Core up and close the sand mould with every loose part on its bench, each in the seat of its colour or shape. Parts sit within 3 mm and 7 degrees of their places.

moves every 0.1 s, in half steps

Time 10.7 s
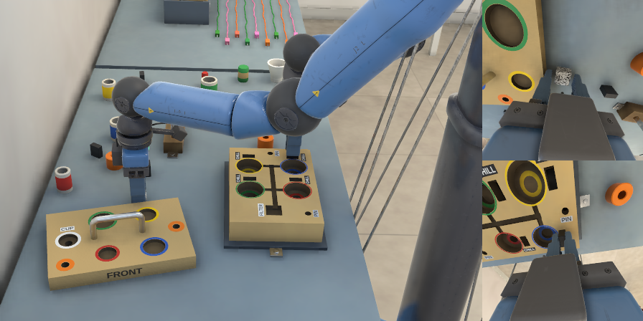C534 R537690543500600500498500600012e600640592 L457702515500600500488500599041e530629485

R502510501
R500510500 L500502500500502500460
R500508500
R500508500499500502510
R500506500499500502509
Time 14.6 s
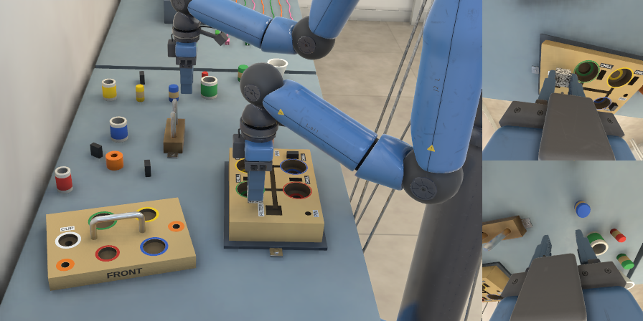C534 R473691618500600499498501600050e548640585 L518685498500600500497500600029e584645462

R444510563 L556508483
R458508545 L542508488
R474506530 L527510492500502500500
R487504514 L513506495
hold
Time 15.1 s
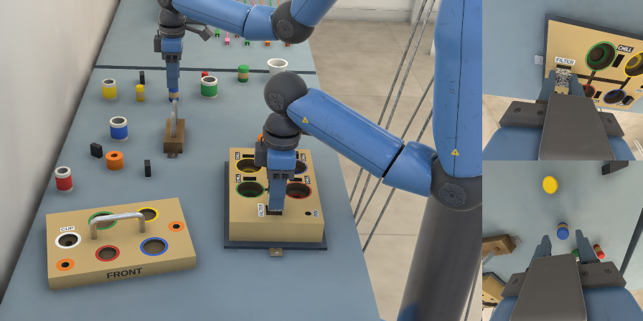C534 R465693628500600499498501600050e537634592 L526687495499600500499500600029e594643456

hold
hold
R500502500 L499502502502500495500
R500506500 L499504502509500491500
R500508500 L497504501512498488500
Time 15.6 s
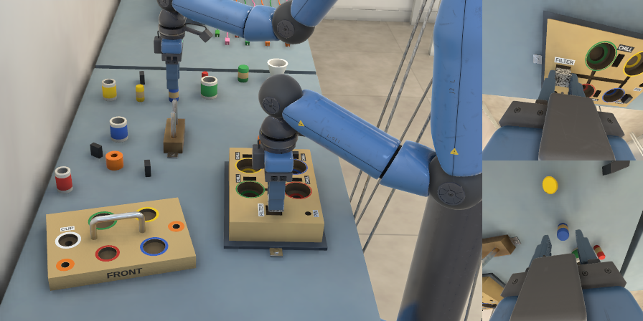C534 R465694628500600500498500600050e537634592 L526688495505600504498496600029e594644457

R500508500 L497506501512498488500
R500510500 L500506500508500492500
R500510500 L501504498
R500508500 L499502497501500498500
R500508500 L497502497
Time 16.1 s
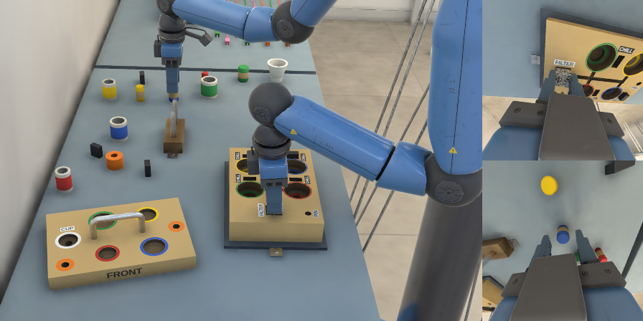C534 R465696628500600500498500600050e537634592 L525689495510599509497491600029e592644459

R500510500 L497502497497500503500
R500510500 L500504500491500509500
R500506500 L502508501489500510500
R501502498 L504508502489500510500
L504508502491500509500
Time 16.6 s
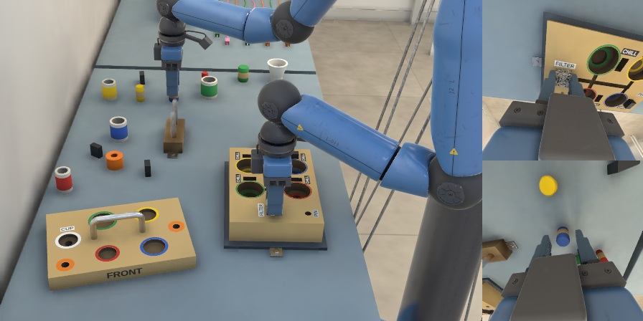C534 R465698628500600500498500600050e537634592 L526691495502600501498499600029e594644457

L502510501
L502510501
hold
hold
R500500500500500500460 L502500501500500500510
R502498501500500500460 L502500501500500500509
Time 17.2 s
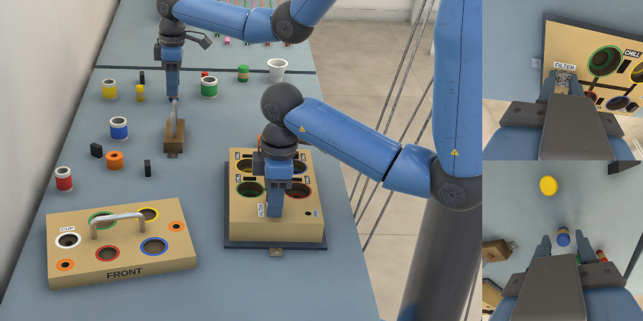C534 R465699628500600500498500600050e537634592 L526692496500600500498500600029e594643456

R502498501500500500460
hold
R500500500500500500465
hold
hold
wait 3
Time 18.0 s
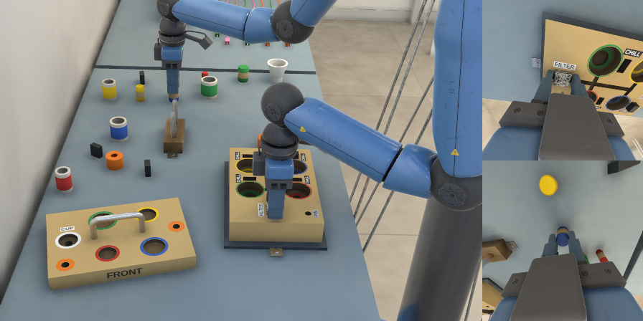C534 R465698628500600500498500600024e537634592 L526693496501600500498500600038e594643456

hold
R512482483500494500500 L500492500
R527466464500486500500 L498484499
R545464443500478500500 L497478501500502500500
R559468426500470500500 L493478506500506500500
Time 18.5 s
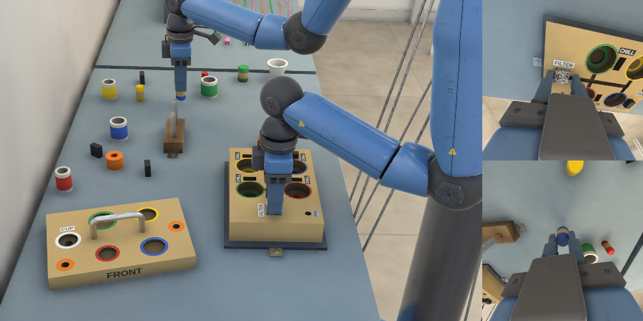C534 R472692618499600500485500599024e544638588 L525689496501600500499500600038e593643456

R566472416500466500500 L478478514499514502500
R569478415501466498500 L465480524499520502500
R567480414499466497500 L452486533499528502500
R567482414498464499500 L443492540501534503500
R567482414498464499500 L438498540501536503500
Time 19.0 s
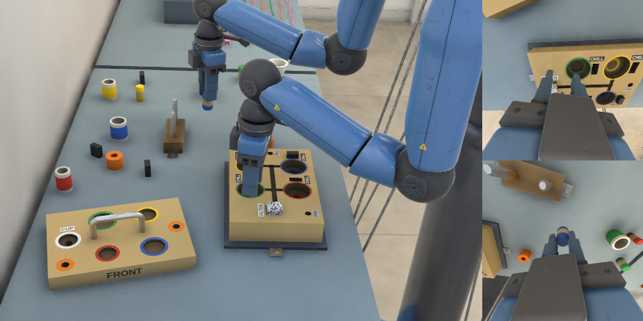C534 R491686594499600500453499588024e565645576 L513685504499600500524500597038e582645463

R569482413498464499500 L438500540501536503500
R569482413498464499500 L440504541501536503500
R568482412498466499500 L440506541501536503500
R568482412499466497500 L440508541503536503500
R568484412501464498500 L439510543503536503500
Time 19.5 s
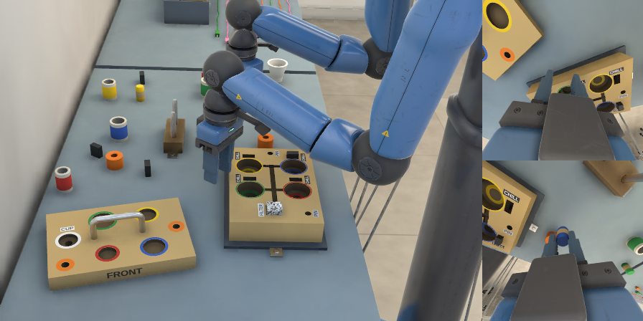C534 R510680570500600501427499568024e584645573 L496687516497600502556500583038e566644473

R567486414498464499500 L439512543503534503500
R567488414498466499500 L440512541503534503500
R569490413498466499500 L440512541501536503500
R569492413498464499500 L440512541501536503500
R566496416498466499500 L442514542504536502500
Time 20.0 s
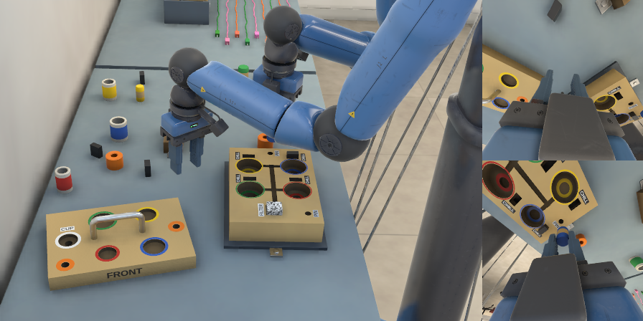C534 R528677546499600501408499540024e595643583 L479691528497600505581500558038e550639482

R560500419498468499500 L440514541504536502500
R548512436498474499500 L440512541503536503500
R533524456499482497500 L440510541503534503500
R517530477 L445510539504532502500
R506534492498498499500 L451510535504530502500
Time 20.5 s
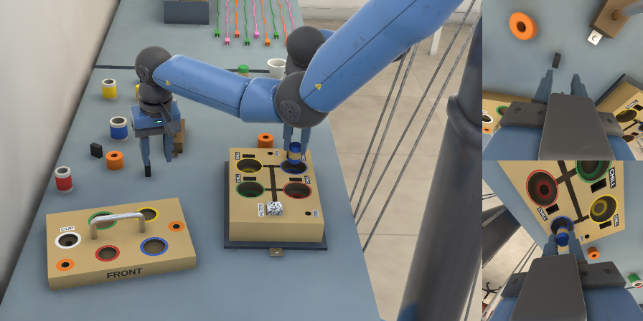C534 R538682534500600500403500524024e591642590 L463695539498600509596500528038e534629492

R503532499 L464508528502522501500
R500528500 L477504518502514501500
R501516498 L490502509
hold
hold
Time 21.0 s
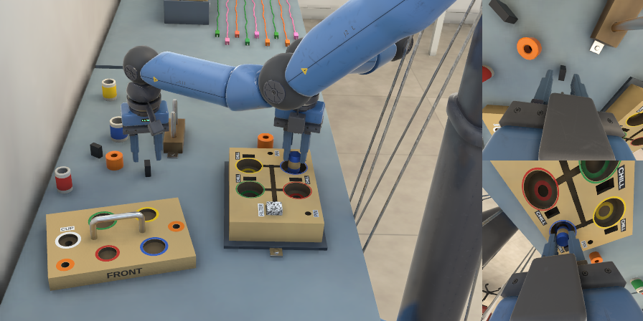C534 R538687534500600500403500523024e593642591 L458696542498599510598500519038e527623496

hold
hold
R499504502 L500504500
R499508502 L500508500
R500510500 L501510498
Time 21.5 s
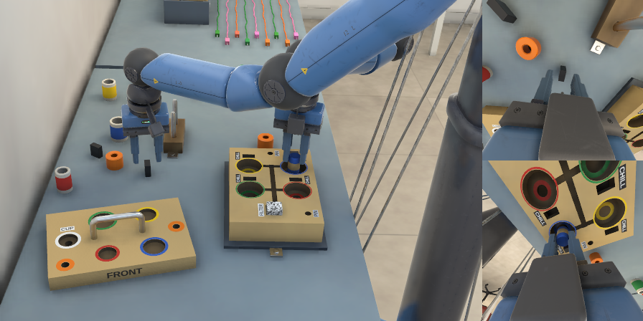C534 R538689534500600500403500523024e593642591 L458697542498599510598500520038e527623496

R501510498 L501508498
R501510498 L500508500
R500510500 L500508500
R500510500 L500508500
R500510500 L500510500
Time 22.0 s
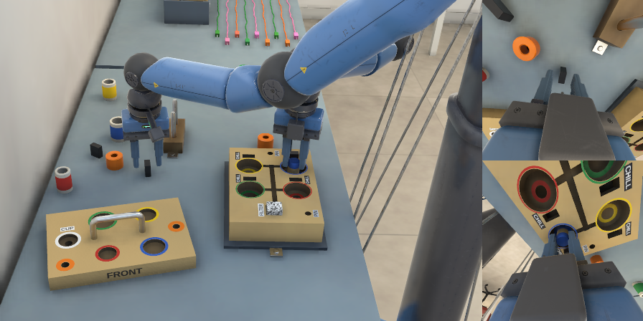C534 R538692534500600500403500523024e593642591 L458700542498599510598500520038e526623496

R500506500 L500510500
L500508500
hold
hold
R500500500500500500510 L500500500500500500462
hold
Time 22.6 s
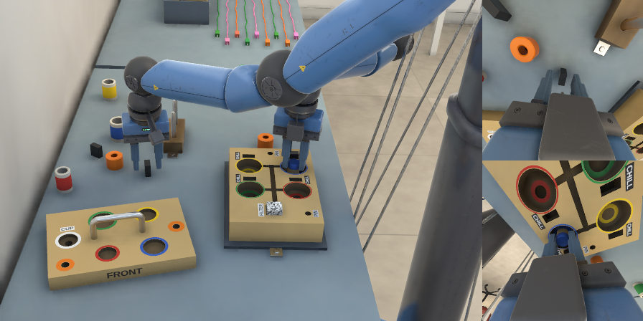C534 R538692534500600500403500523024e593642591 L458701542498599510598500520038e526622497

hold
hold
hold
hold
hold
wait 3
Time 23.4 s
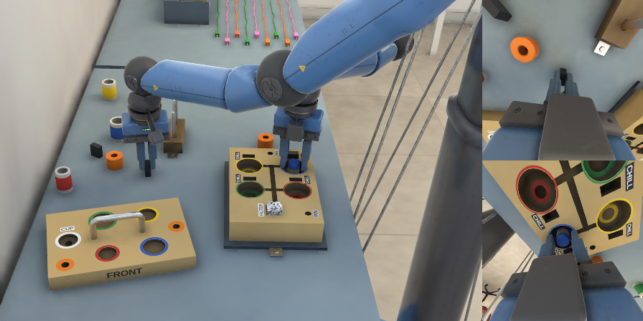C534 R538692534500600500403500523034e593642591 L458701542498599510598500520012e526622497

R498484504500502500500 L505494498500498500500
R492466508500504500500 L511488496500494500500
R478462521500510500500 L520482494500486500500
R461466538500518500512 L528478491500480500500
R443472555499528502500 L536480488500474500500
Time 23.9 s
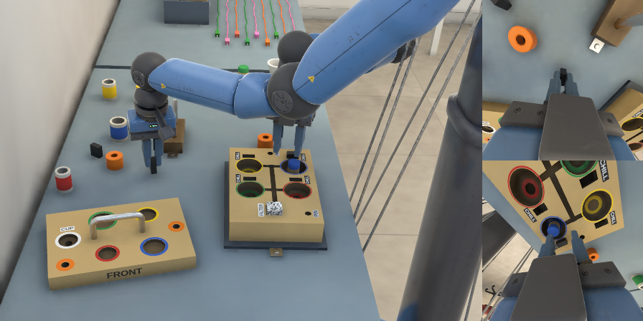C534 R533685539500600499405500531034e594642588 L462698541497599510596500529012e532627494

R428478569499536502500 L542480484500470500500
R422482577499538502500 L545480483500468500500
R419484578499538502500 L545480483500468500500
R419488578499538502500 L545480483498468499500
R420490576499538502500 L544480485499468497500
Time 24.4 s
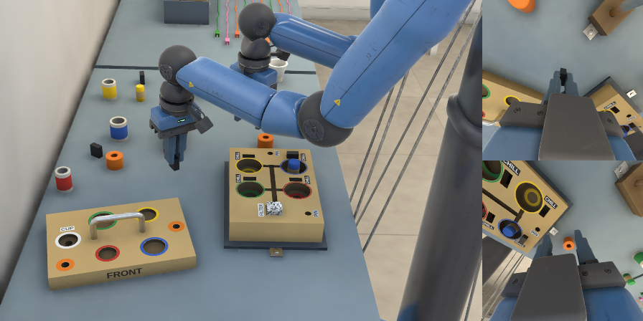C534 R512680559499600497422501562046e588644575 L475692536494599508582501557012e545636487

R420490576501538503500 L544482485501468498500
R419490578501538503500 L545482483500468500500
R419494578499538502500 L545482483500468500500
R420496576499538502500 L544482485500468500500
R420500576501538503500 L546484485500468500500
